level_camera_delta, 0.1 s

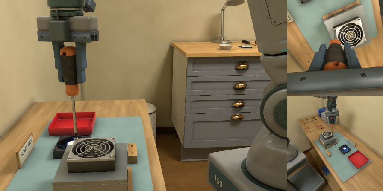R -150 139 568, 0 100 -2, 97 -1 -24, 32. Camera 408, 0 30 95, 100 0 0

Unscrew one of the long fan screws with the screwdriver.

R498502501501443500490
